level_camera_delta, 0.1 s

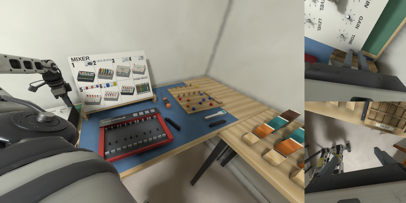R 475 212 -154, 0 100 0, 77 0 -64, 110. L -475 361 455, 0 100 0, -56 0 83, 17. Base. Head 40 37. Camera 459, 0 61 80, 100 0 0

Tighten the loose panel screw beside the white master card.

R500500500 L500500500500444500500
